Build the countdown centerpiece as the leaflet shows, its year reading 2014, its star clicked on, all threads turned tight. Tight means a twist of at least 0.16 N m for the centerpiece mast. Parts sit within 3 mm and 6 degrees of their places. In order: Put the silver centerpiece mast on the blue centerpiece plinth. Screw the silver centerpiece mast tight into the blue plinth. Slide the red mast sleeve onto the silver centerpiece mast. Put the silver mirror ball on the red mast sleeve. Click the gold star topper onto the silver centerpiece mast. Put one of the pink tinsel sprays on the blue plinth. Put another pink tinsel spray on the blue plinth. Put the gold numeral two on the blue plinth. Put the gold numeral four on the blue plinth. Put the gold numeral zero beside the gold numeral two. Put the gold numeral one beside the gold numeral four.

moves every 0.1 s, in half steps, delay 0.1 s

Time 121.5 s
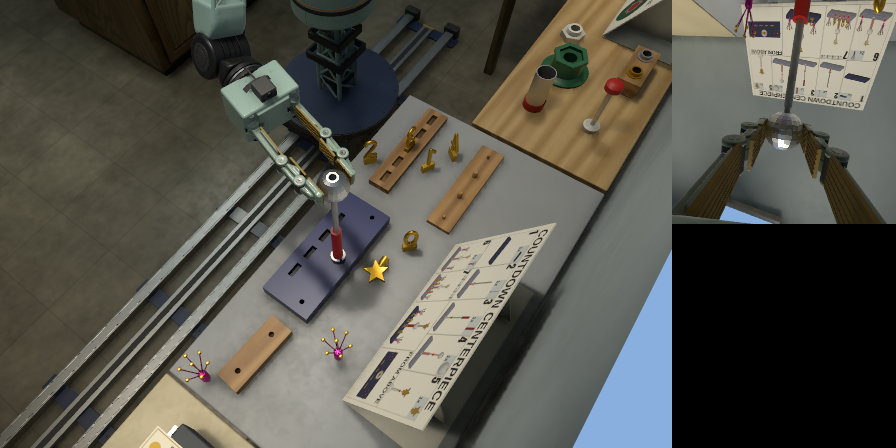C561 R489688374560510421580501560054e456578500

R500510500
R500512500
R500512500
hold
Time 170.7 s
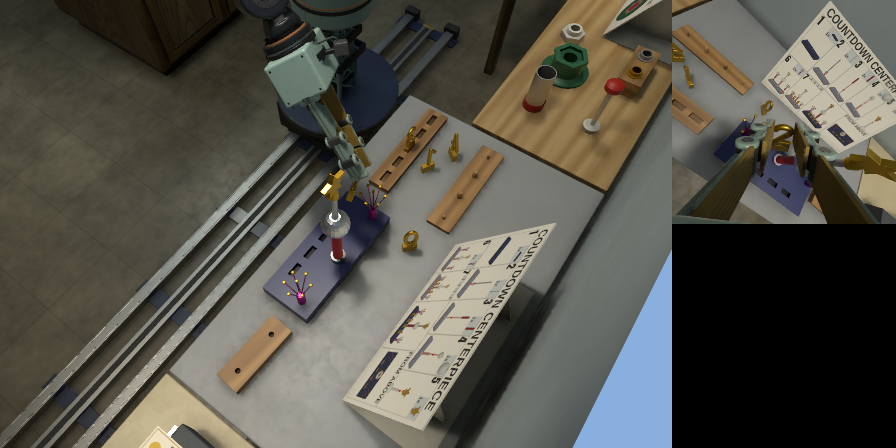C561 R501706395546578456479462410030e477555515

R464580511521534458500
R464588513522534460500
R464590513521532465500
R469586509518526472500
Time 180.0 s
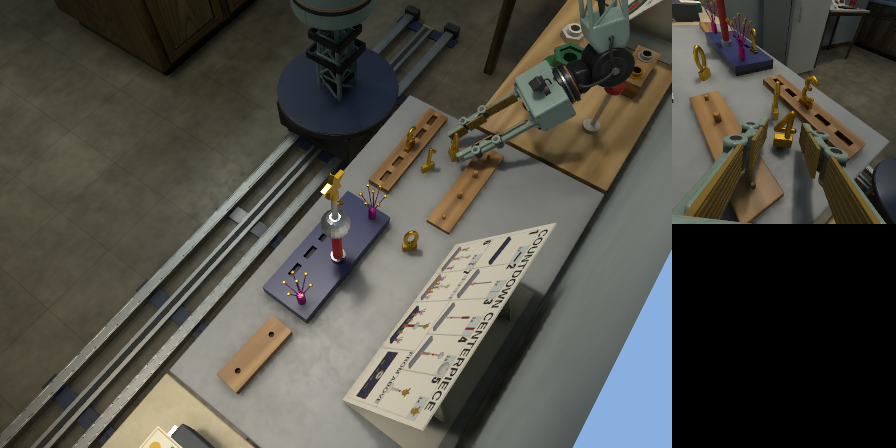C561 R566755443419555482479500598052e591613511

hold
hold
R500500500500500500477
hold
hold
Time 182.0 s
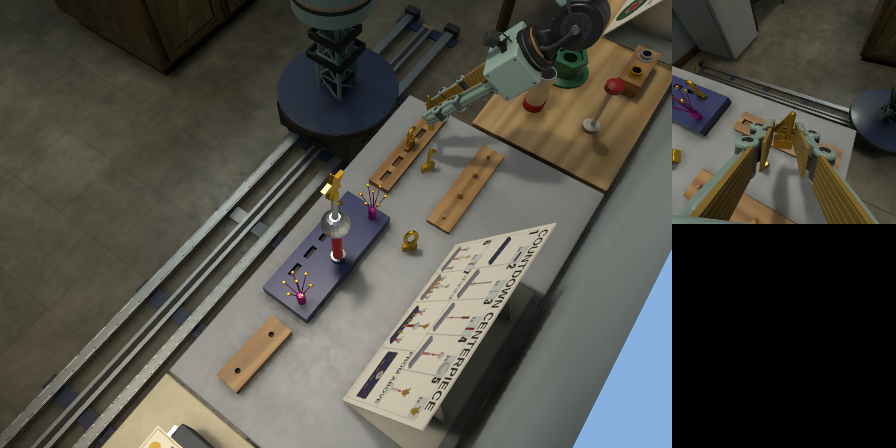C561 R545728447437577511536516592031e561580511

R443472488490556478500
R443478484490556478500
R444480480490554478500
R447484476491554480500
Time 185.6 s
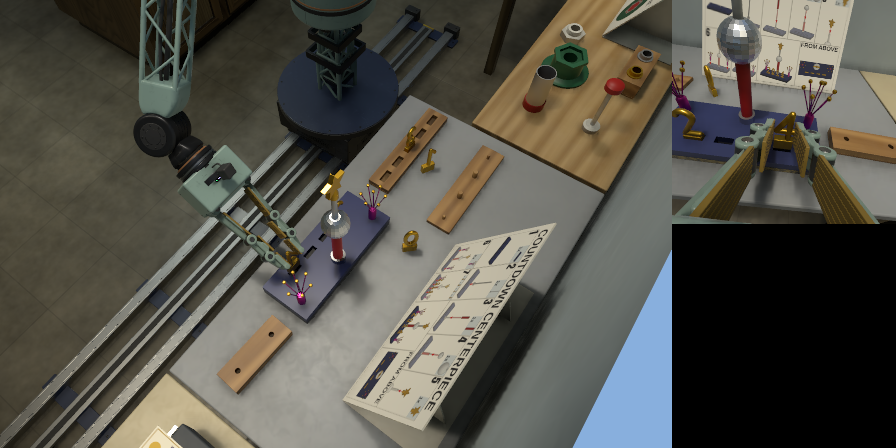C561 R464746368565555448438499421031e438612486

hold
hold
hold
hold
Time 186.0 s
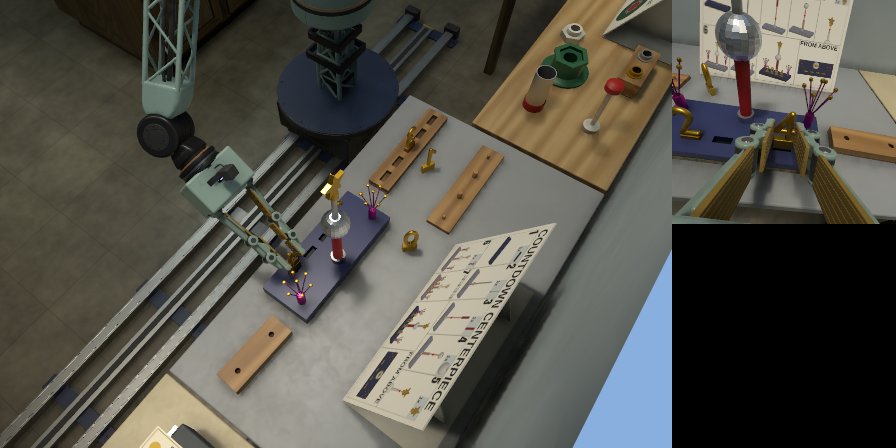C561 R465746368565555447437499422031e439612486

R500506500500502500500
R500510500
R500512500
R500510500
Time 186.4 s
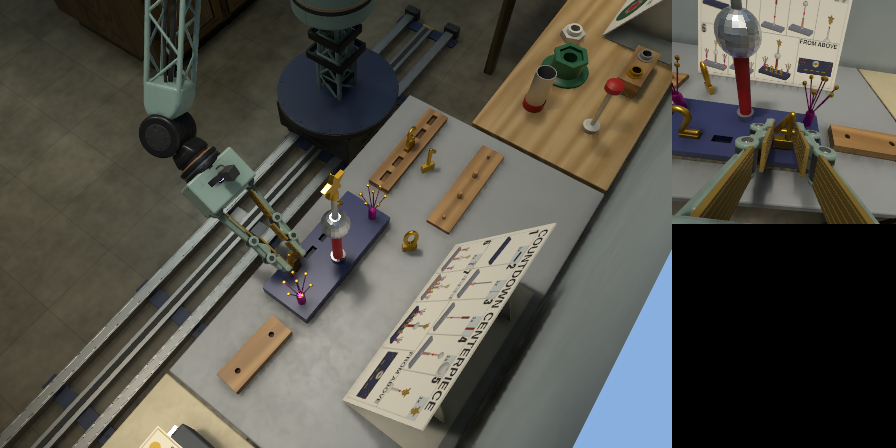C561 R465748368564555447437499423031e439612486

R500510500
R500512500
R500512500
R500512500
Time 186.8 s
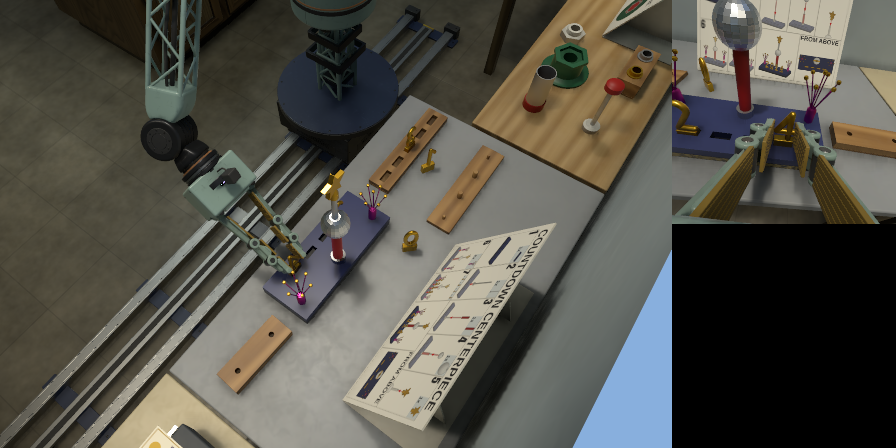C561 R465750368564555447437499422031e439614485

R500510500
hold
hold
R500502500500500500508
hold
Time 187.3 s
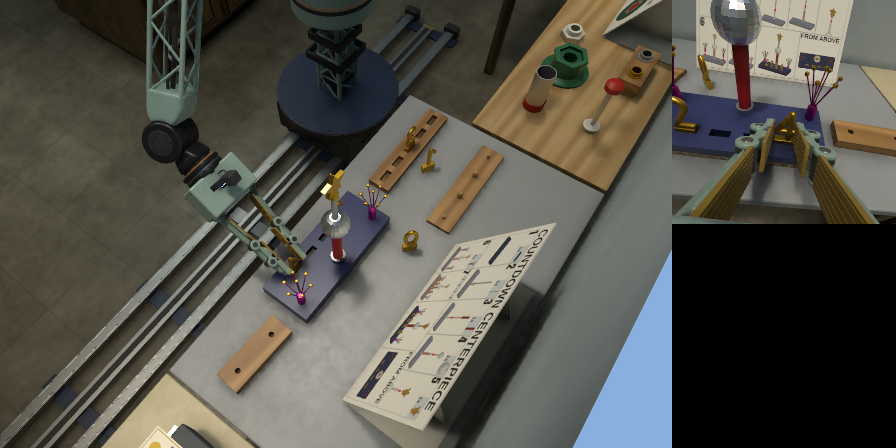C561 R465752368564555446437499423031e438616485

hold
hold
hold
hold
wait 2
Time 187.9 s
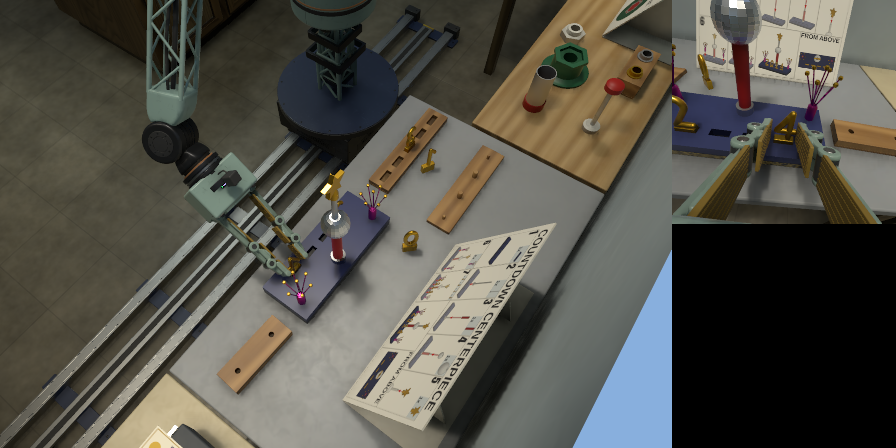C561 R465752368564555447437499422039e438616485

R486488514
R470472528
R461450546501498504500
R469438556506494506500
R489428565514490514500
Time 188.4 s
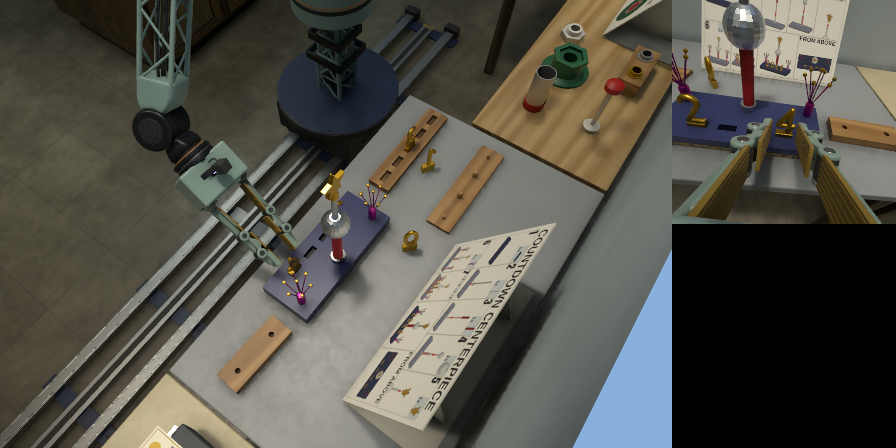C561 R459747374564555446437498423039e435609489

R510424569519486523500
R532424567523482530500
R544428563527480533500
R562438556528478537500
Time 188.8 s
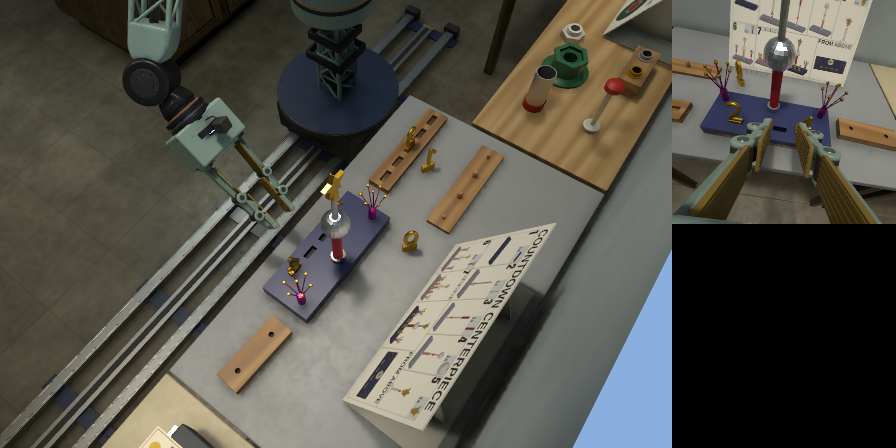C561 R461731388558569457443497418039e441586499

R577448549527476541500
R590460538526476544500
R597472527525476546500
R602482517524476549500
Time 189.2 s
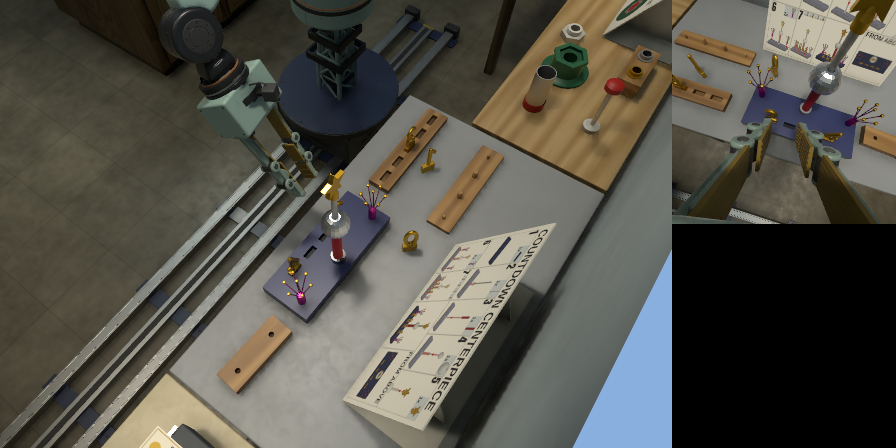C561 R478719400539590479458497409039e469567506

R601490511522478550500
R600496507520478550500
R601498504516478550500
R602502500514478550500
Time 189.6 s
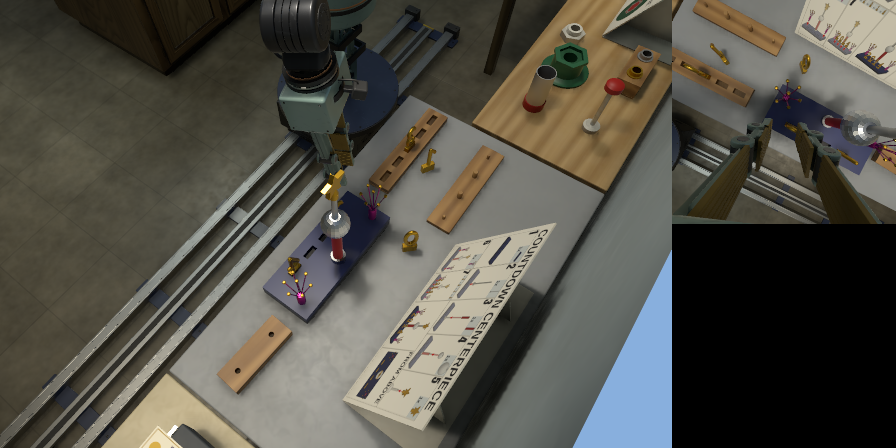C561 R496717402513599495472499404039e489566504

R601504496511478549500
R602514487507480550500
R601518481505480551500
R597530468503480550500
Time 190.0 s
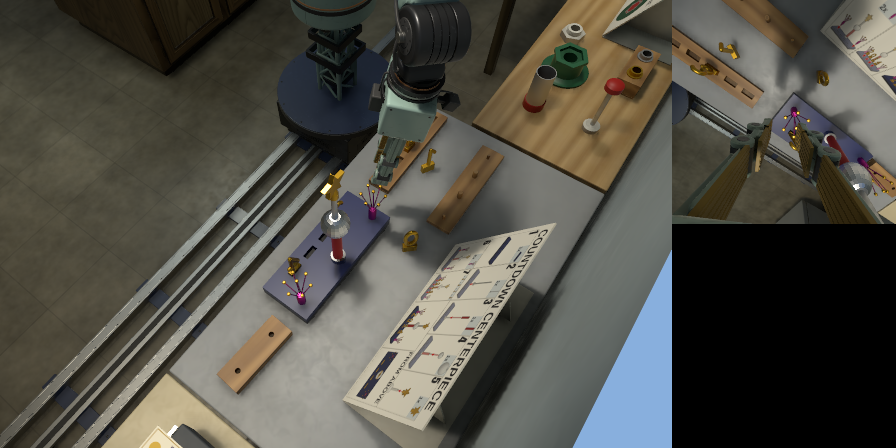C561 R517718402479598502488500401039e517575499

R588542456502480546500
R570550447498482543500
R551556441496484537500
R537558442497484533500
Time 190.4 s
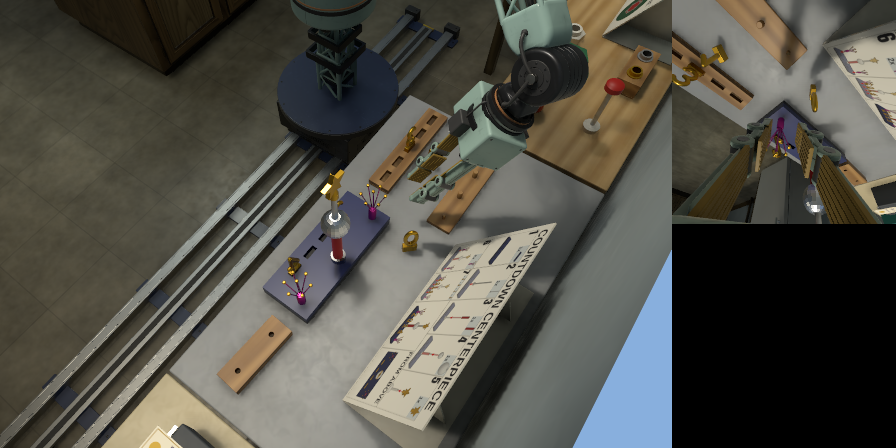C561 R535726393449586500501501400039e543597491

R524558449495486527500
R511552460494490519500
R497540473495494510500
R492528484
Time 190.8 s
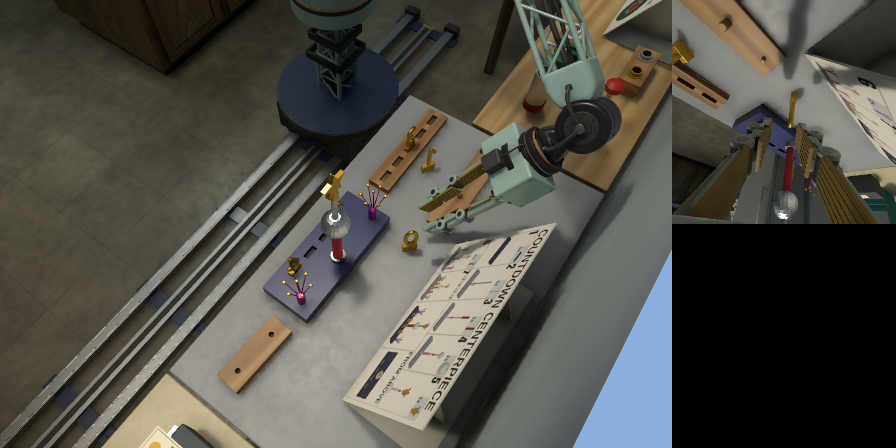C561 R541738383435576496509502400039e554622485

R495514493
hold
hold
hold
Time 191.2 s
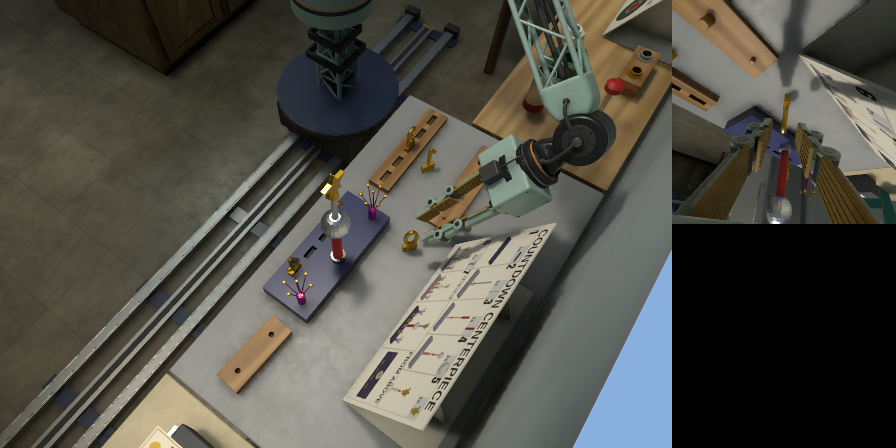C561 R540742381434575494510501400039e554626483

R487514500498498501491
R476528498
R469536496
R471532497500498500500
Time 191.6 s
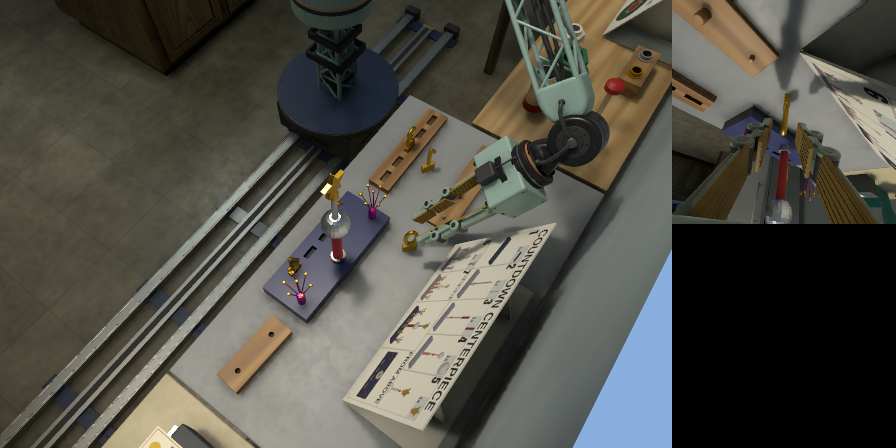C561 R536745381433574493511500401035e553626482

R478524497
R484516497
R489510500
hold
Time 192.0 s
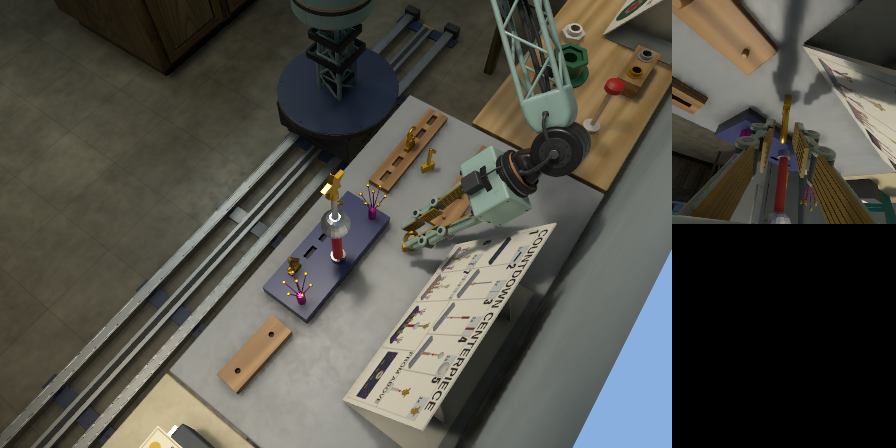C561 R532750380433574492512500401030e551627482

R500500500
hold
hold
hold
R500500500500500500470
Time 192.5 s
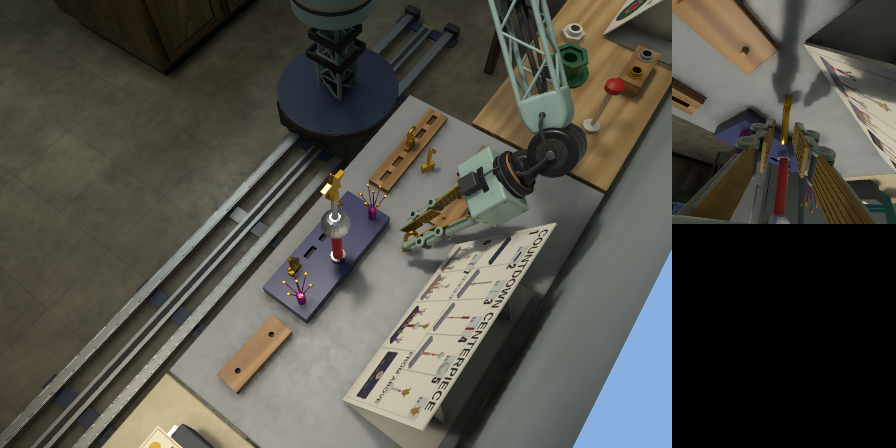C561 R531751380433574492512500401030e551627481

hold
hold
hold
hold
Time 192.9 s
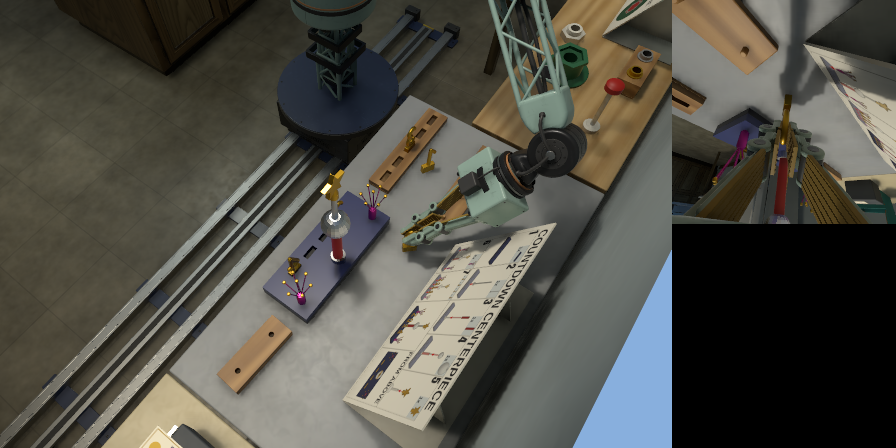C561 R531751380433574492512500401008e551627481

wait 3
R499476503
R498448507
R499418515499496498500
R496404525502490499500
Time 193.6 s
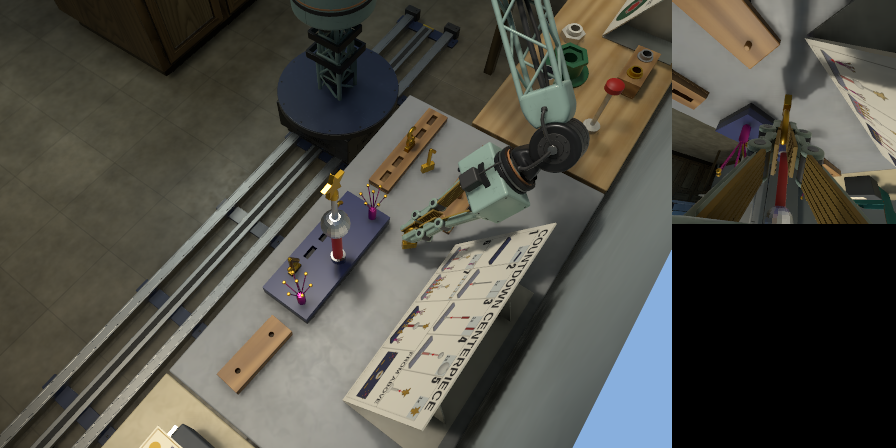C561 R531745381433574491512499401008e550623483

R496396536502488499500
R494396538502486499500
R493398541504486501500
R491398541504486501500
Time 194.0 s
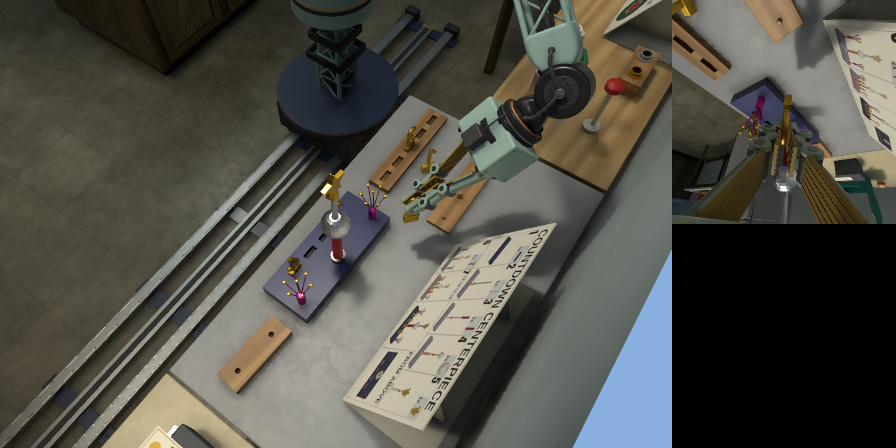C561 R530724388435574483523498403008e548597493

R488400543503486501500
R481400543503484501500
R471404544503482501500
R456412543504482501500
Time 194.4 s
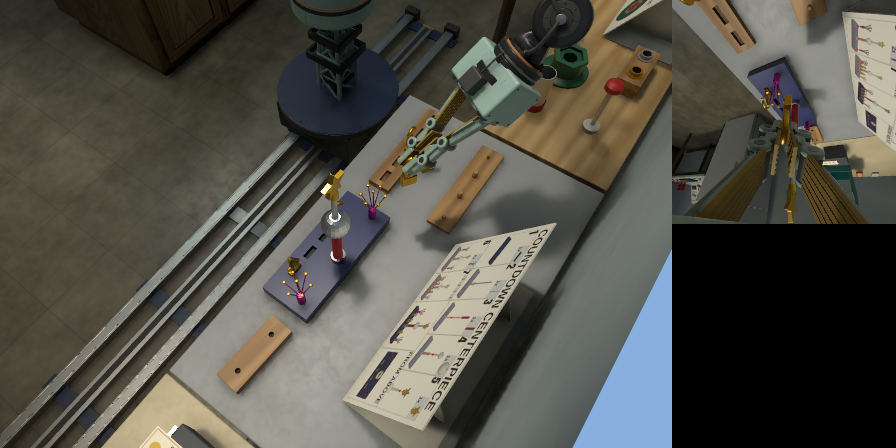C561 R527700398438574474537498407008e541568512

R433430539504482501500
R413452531502482499500
R402486518502480499500
R400516506503480501500
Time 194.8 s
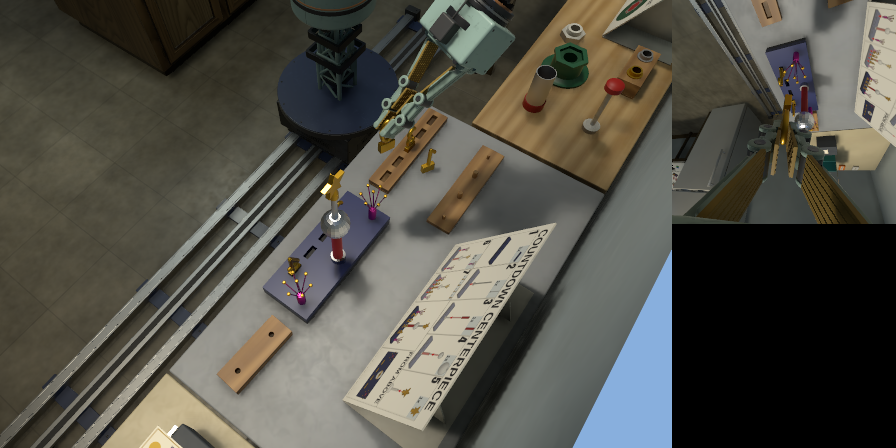C561 R514688405442574466550499413008e532554522

R411548489501480502500
R426570477500480500500
R446584468500480500500
R461592461500480500500
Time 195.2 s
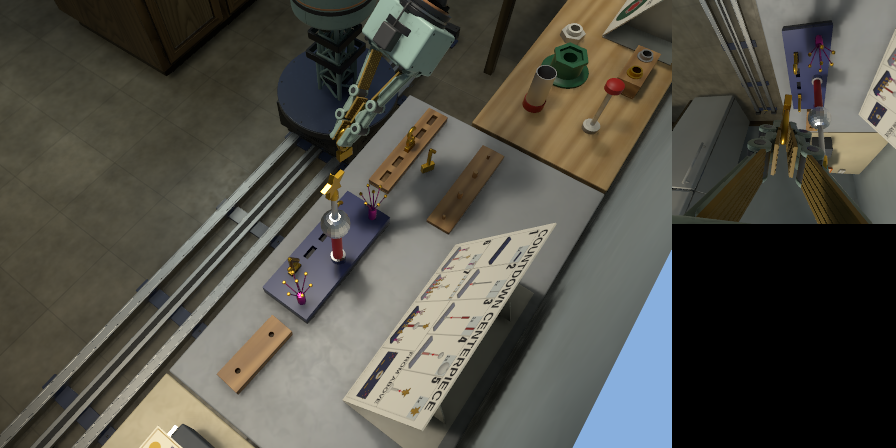C561 R495696403447574458562500422008e519552521

R472598457498480501500
R478600457497480499500
R483600457497482499500
R484596461497484499500
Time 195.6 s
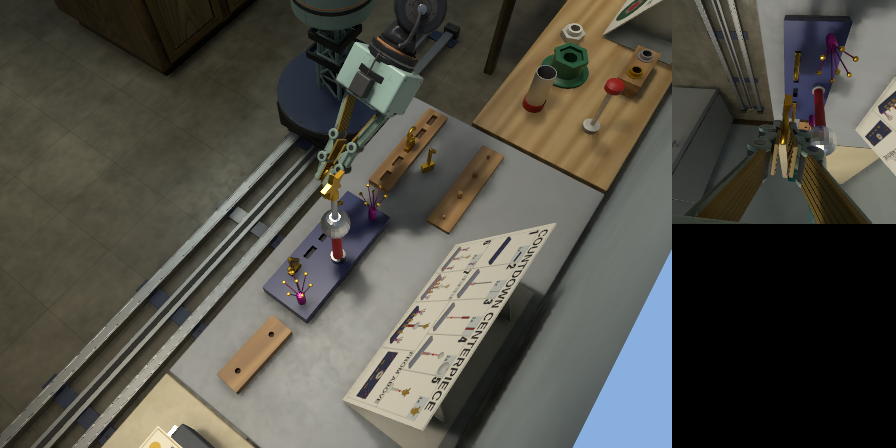C561 R488717395453574452572501431008e514563509

R487588469497486499500
R491576476497488499500
R497558484
R499540490
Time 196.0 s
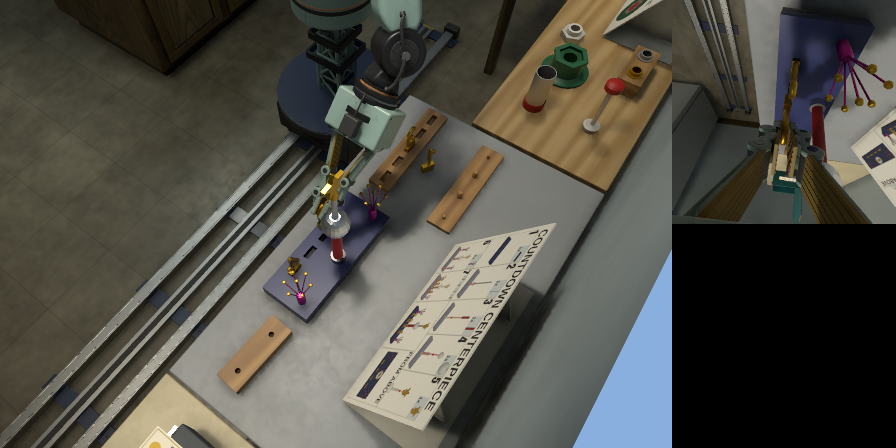C561 R484736388457574448578501438008e511575498

R501522496
hold
R500502500
hold
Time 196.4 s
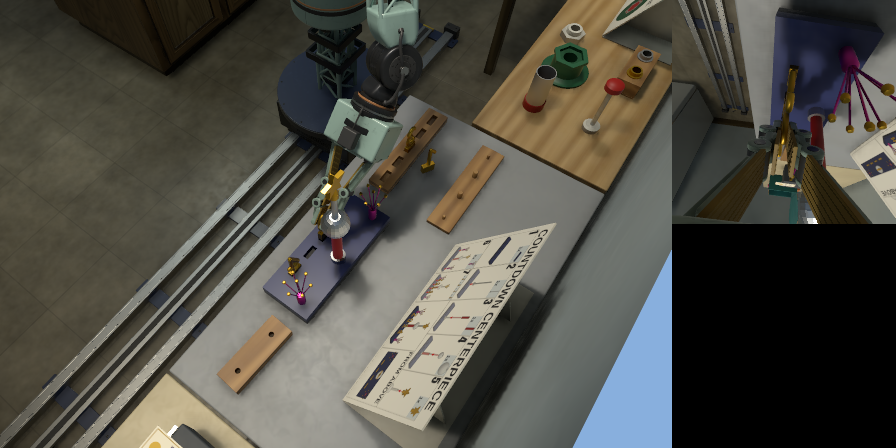C561 R484741387458574447579501439008e511579495

hold
hold
hold
R502504499
R502508499501500497500
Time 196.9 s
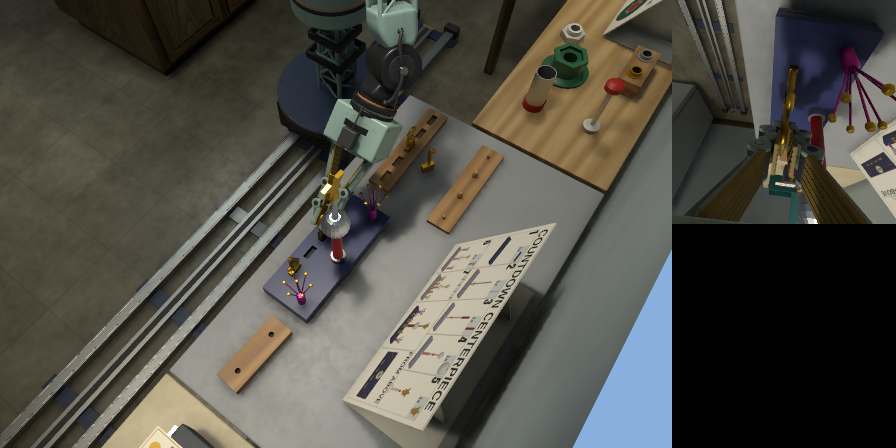C561 R484741387458574447579500439008e511579495

R499510498
R499510498
R500512500
R500512500
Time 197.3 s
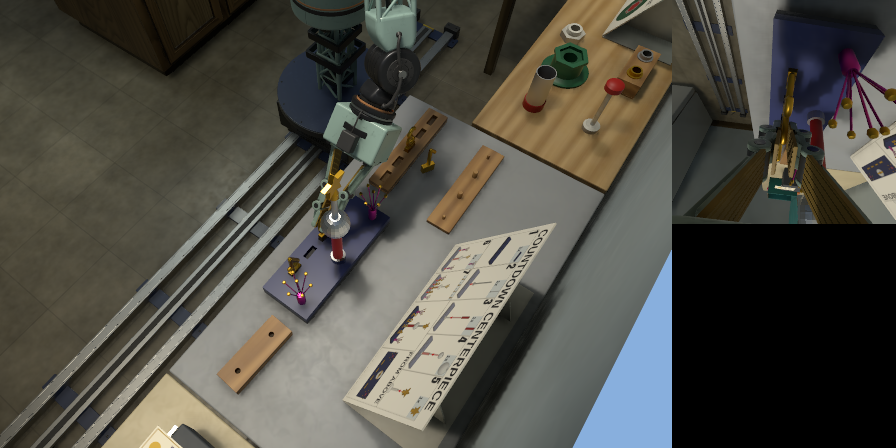C561 R484744387459575448579500439008e511580494

R500510500
R500510500
R500510500
R500506500
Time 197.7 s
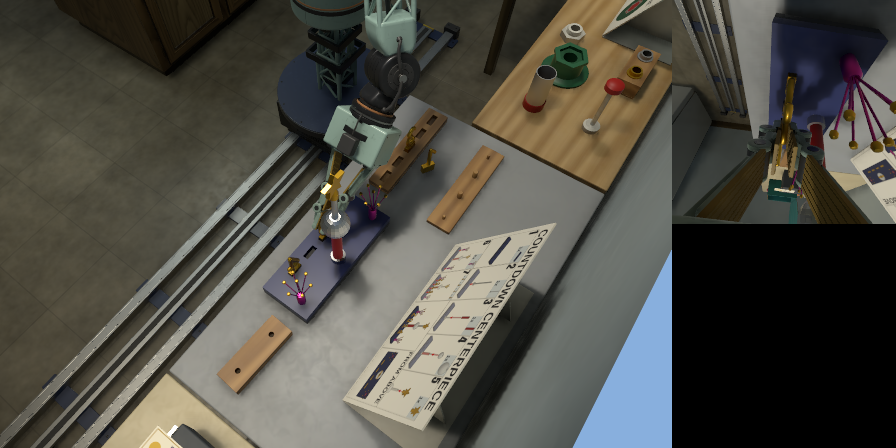C561 R484746387459574447579500439008e511582493

hold
hold
R500502500500500500510
R500502500500500500508
hold
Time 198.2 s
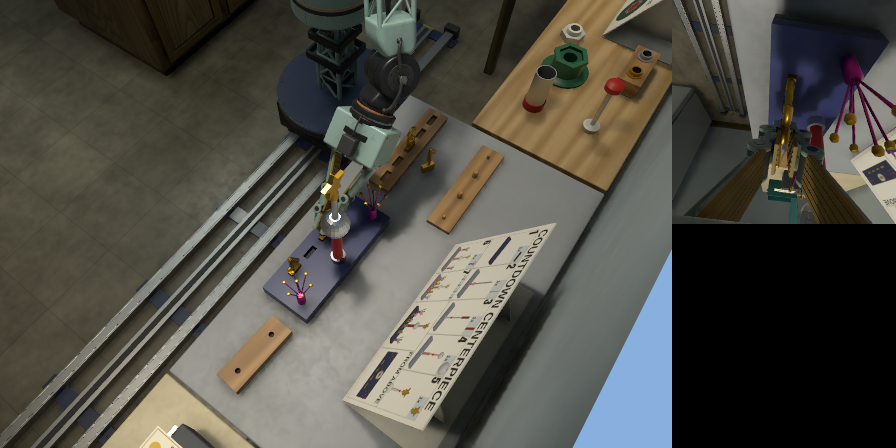C561 R484747387459574447579500439009e511583492

hold
hold
hold
R511480513500500500522
R523458528502498499500
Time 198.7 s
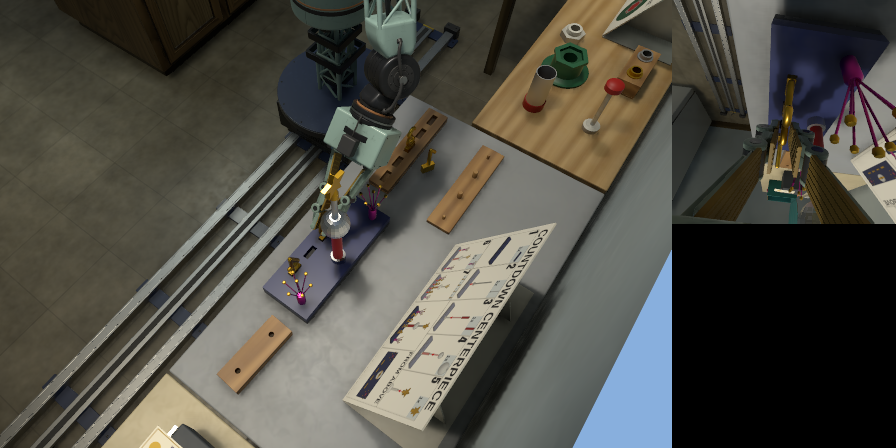C561 R484747387459574447579500439016e511582493

R534432543504496499500
R536424549509492495500
R538418546511486490500
R534418543514480486500
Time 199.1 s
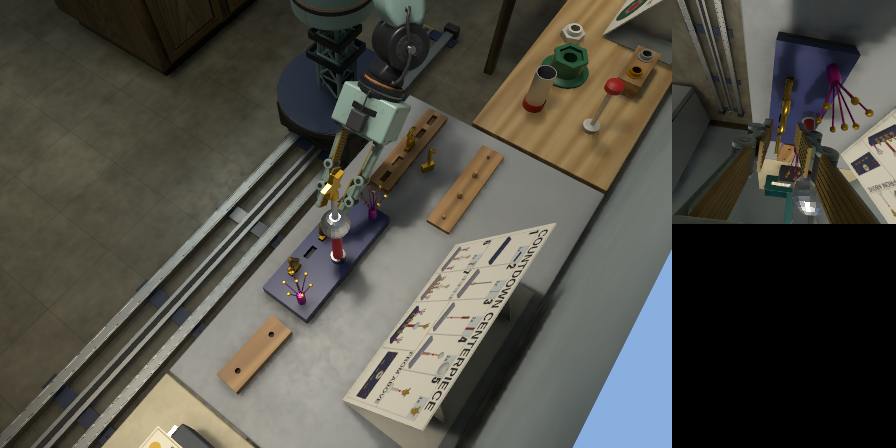C561 R491734395462576447581500442038e513570502

R536436540515476484500
R539452544515474484500
R541468543513474483500
R538480542509476484500
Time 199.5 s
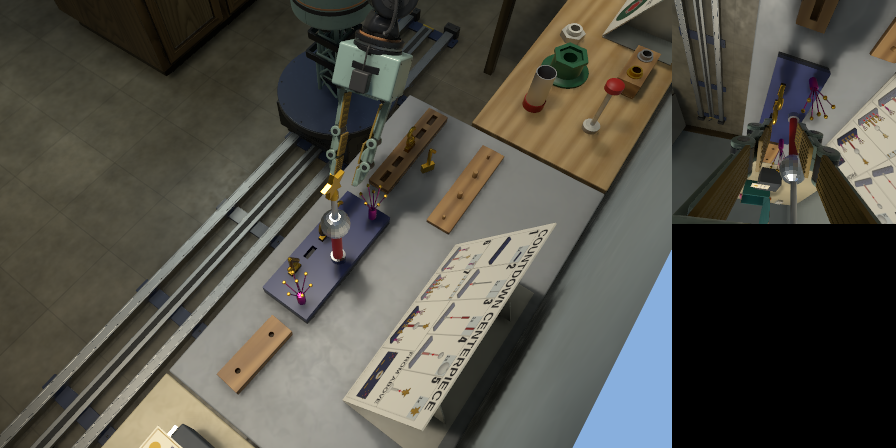C561 R499720404478583449590497456038e508554516

R534490543508478487500
R539494544505476485500
R548496551503472484500
R551498558500468483500
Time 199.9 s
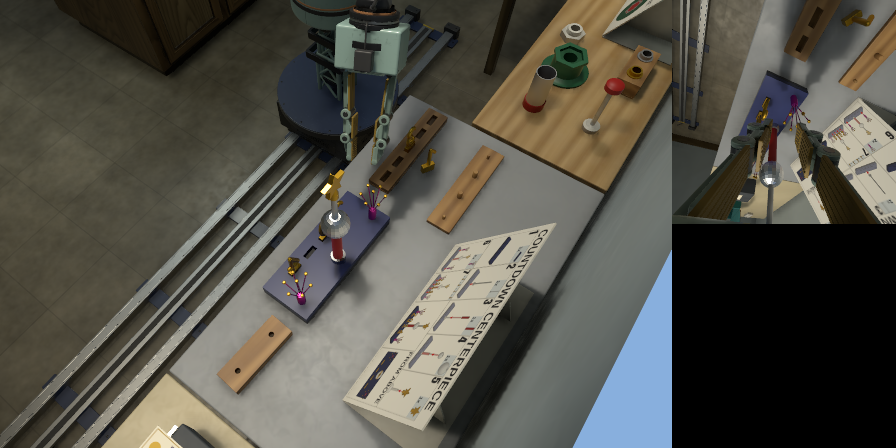C561 R507716412494587451595490471038e504547524

R545506554499472485500
R534510541496478489500
R529512534495482491500
R528508532493484492500
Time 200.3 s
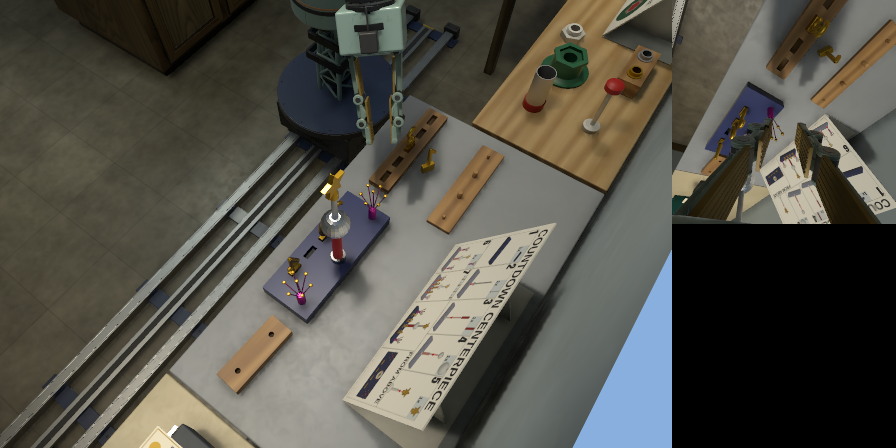C561 R517714422512585450598481492038e501543529

R536508540491480493500
R541510545490478495500
R545510548488476496500
R551516554485474499500
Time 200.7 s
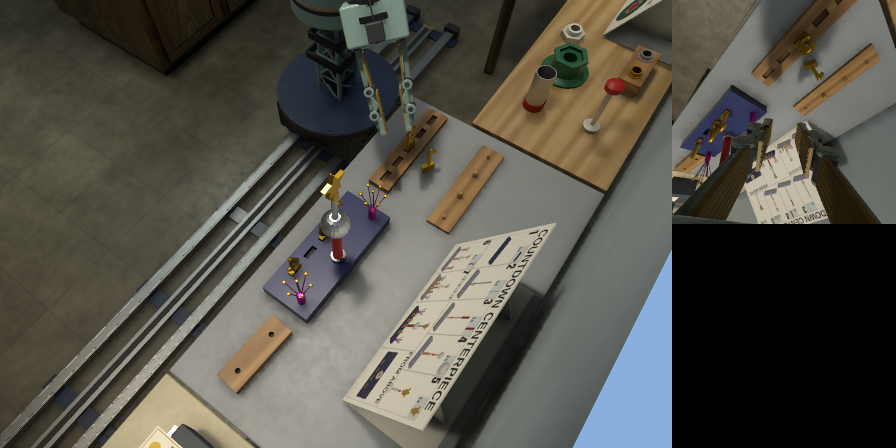C561 R523715429521582446597478505038e501542530

R554526557482474504500
R555546555482474510500
R550568550482474515500
R540580535485478518500
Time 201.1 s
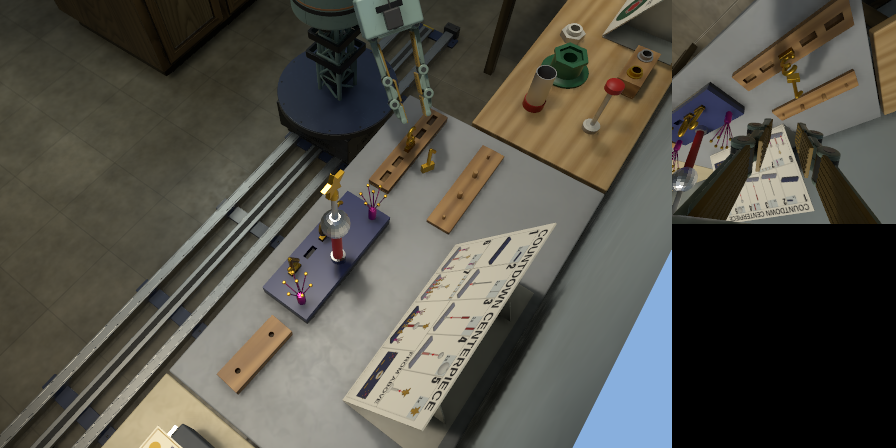C561 R534721441528575441596485525038e506544527

R530578519489482517500
R522562503494488513500
R516546492
R510526492499498503500
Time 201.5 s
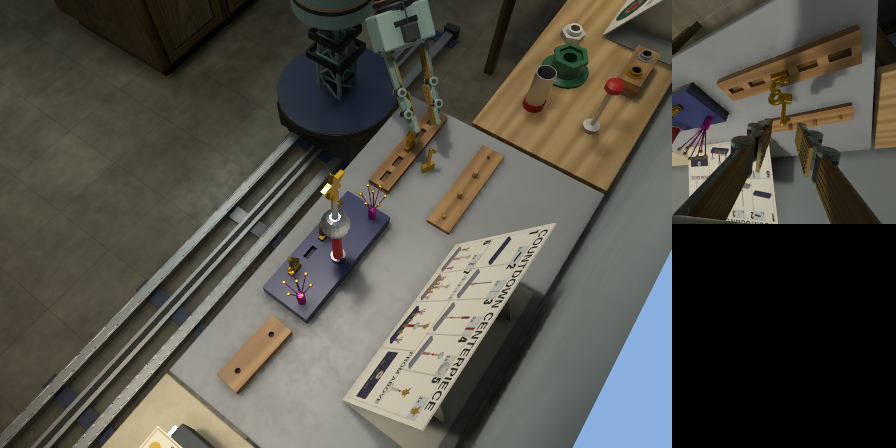C561 R541736446527573437592499539038e515557514

R502510495
hold
hold
R506512487
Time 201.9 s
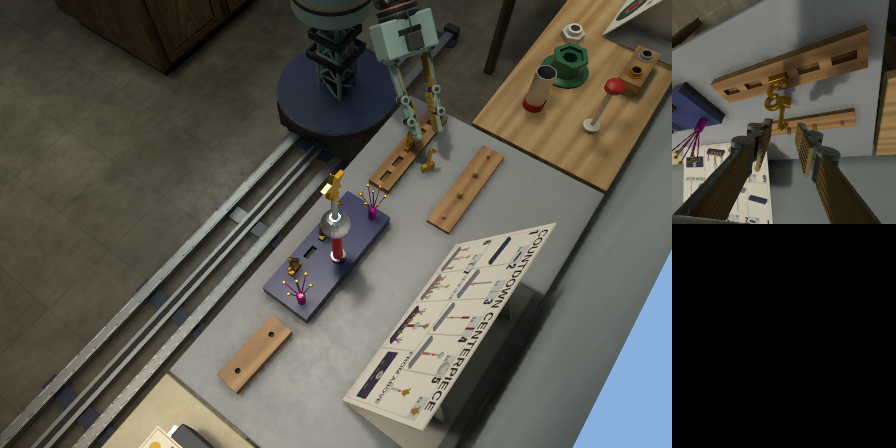C561 R542740445527573437592501539038e517561511

R510526473
R512534468
R510530473
R510524480
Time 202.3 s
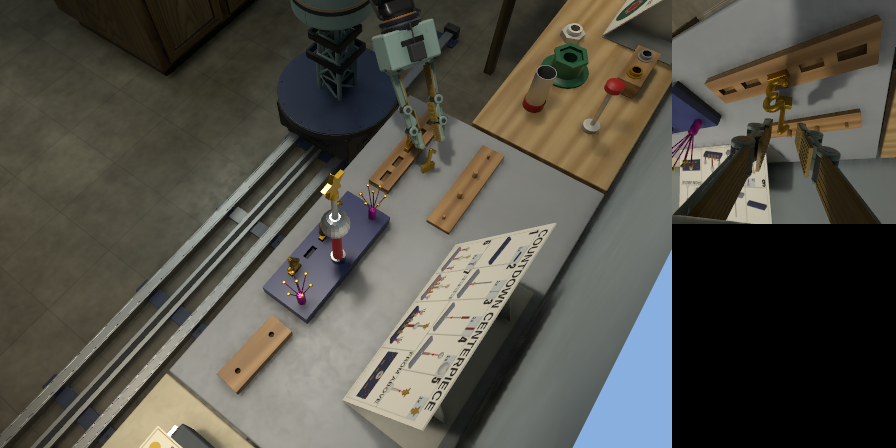C561 R544744440527573437592500539038e518565507

R507518485
R504508492
R501504496
hold
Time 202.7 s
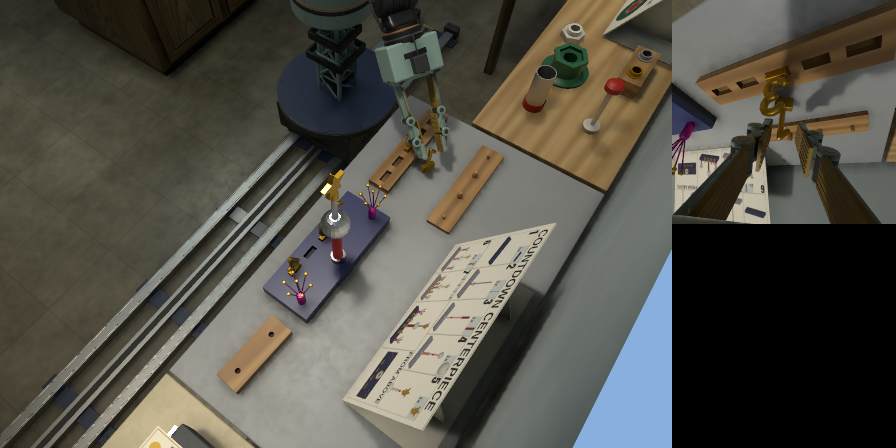C561 R545748437527573437592500539038e520569504

hold
hold
R501500502500502500477
hold
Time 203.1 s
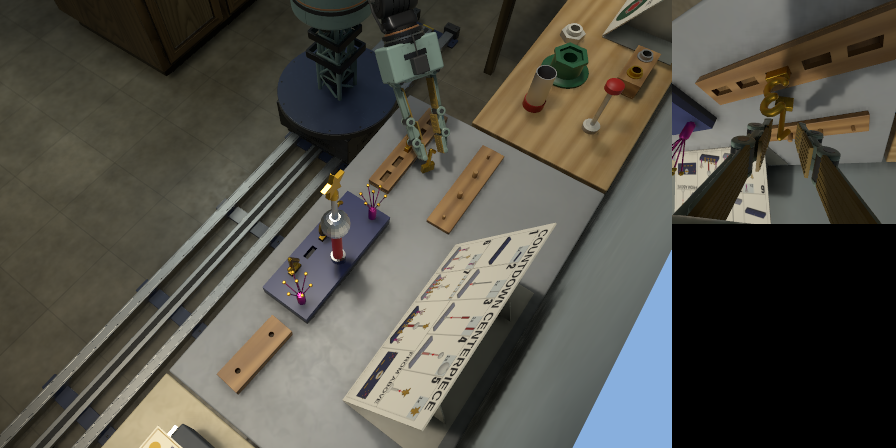C561 R545748436526573437592500539038e520569504

hold
hold
hold
hold
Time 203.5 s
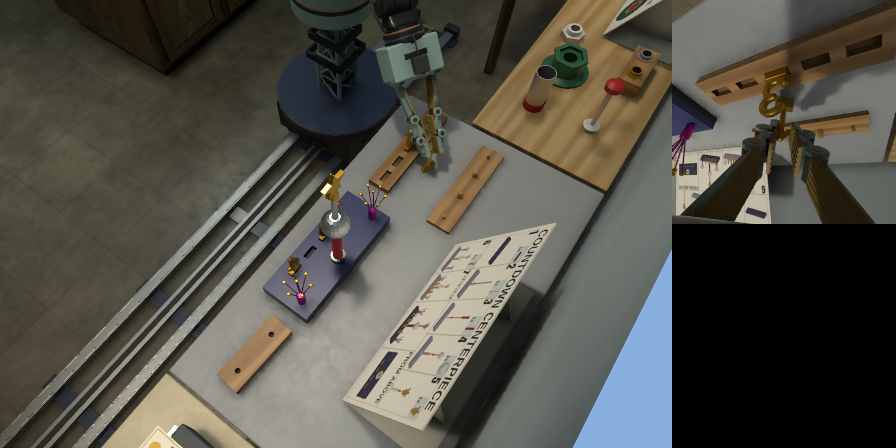C561 R545748436526573437592500539018e520569504

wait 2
R496476501
R492448503499500498500
R479422507501498497500
R467412510501496497500
R454408514504496499500
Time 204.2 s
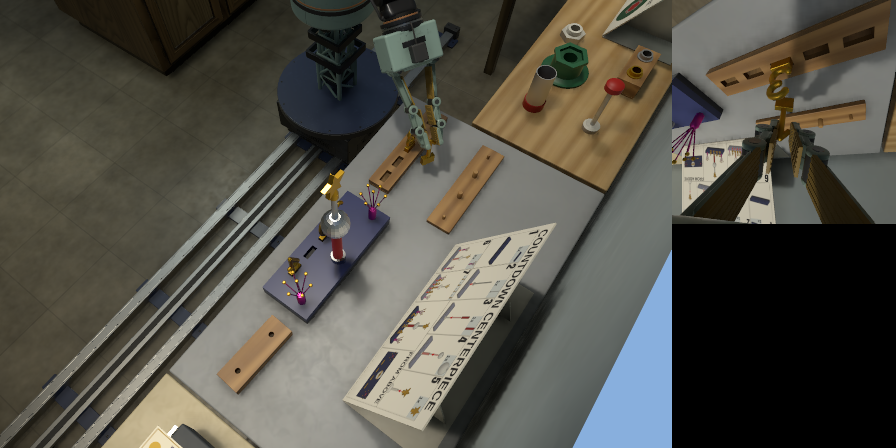C561 R543739437527573437592500539018e517561511

R449408518504494499500
R444412516503494501500
R436414512503494503500
R430420500503494508500
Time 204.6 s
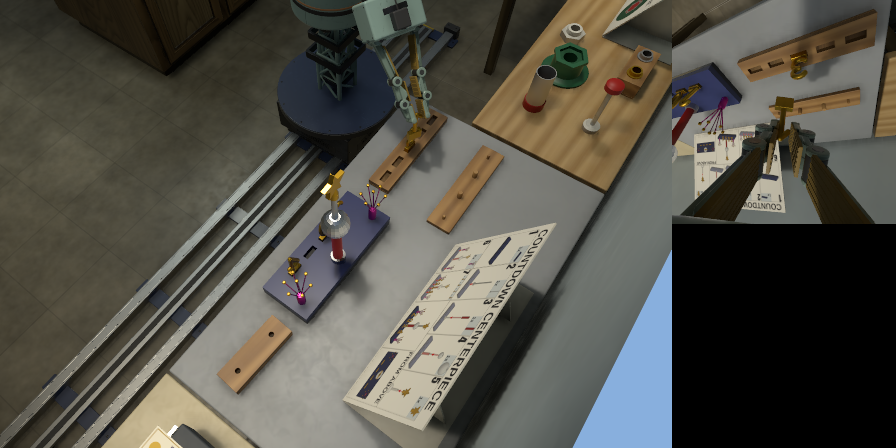C561 R531717441529574439590499543018e501541532

R421430486501496510500
R416444473501498510500
R409458460500498511500
R409472447498496511500
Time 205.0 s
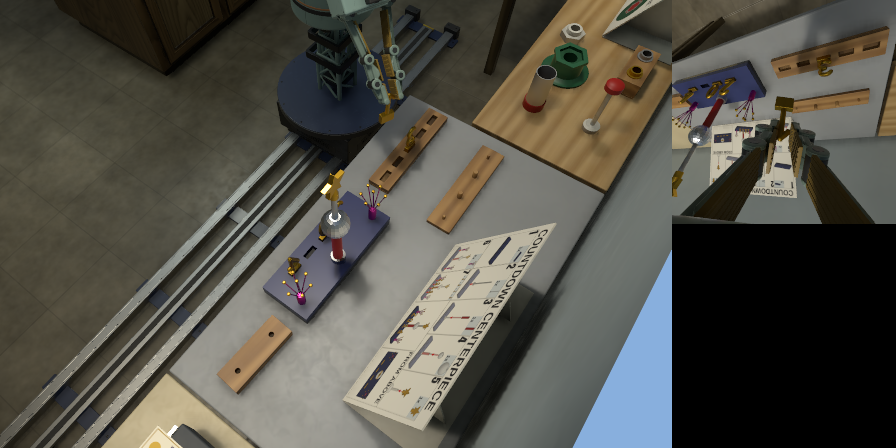C561 R517704439527576441589504545018e494534541

R411482440498496511500
R413490435497496510500
R416496432496496508500
R419502427495496504500
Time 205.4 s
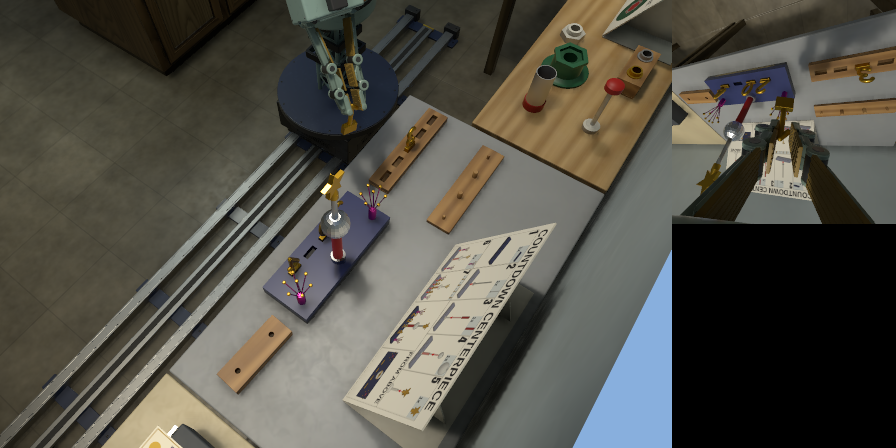C561 R497700427524577441587510549018e484535540

R423508426494494502500
R426516422493490498500
R435526419494488496500
R447542417495486493500
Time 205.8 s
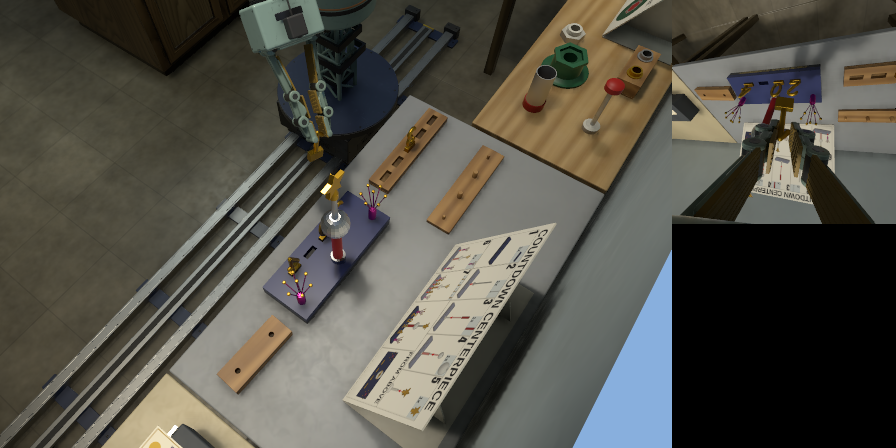C561 R481702411527576442583512554018e473543530

R464554417497484491500
R483568421497480491500
R497576427499478490500
R507582432500478489500
